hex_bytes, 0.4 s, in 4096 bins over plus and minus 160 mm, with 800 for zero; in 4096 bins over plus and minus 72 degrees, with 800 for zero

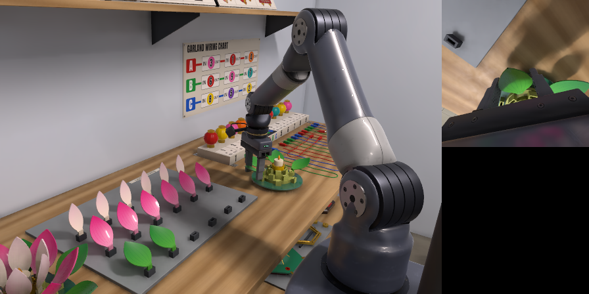R 122 473 1076, -1 100 0, -45 0 90, 55. Base. Camera 525, 1 34 94, 100 -4 0

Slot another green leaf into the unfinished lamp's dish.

7FC7F883B8008008008BE800800800
